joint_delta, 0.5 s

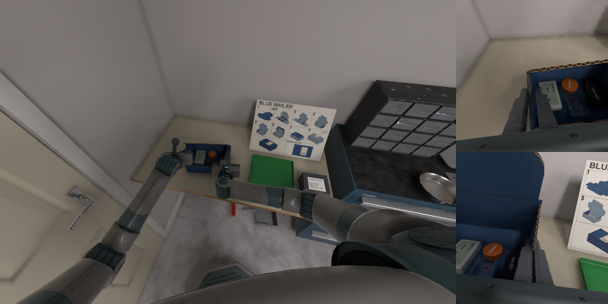R joints 30 20 -71 91 -38 -78 93, 688 -134 93, 92 -25 -31, -27 -96 -1, 2. L joints 23 15 -37 99 4 -61 29, 719 77 128, 76 -20 -62, -25 -97 1, 16. Torso joints 924. Base. Head -12 50. Camera 132 -16 794, 63 -13 -77, -21 -98 0

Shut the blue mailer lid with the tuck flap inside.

R501498500496497499502498 L519549534616561399487484 B500500500
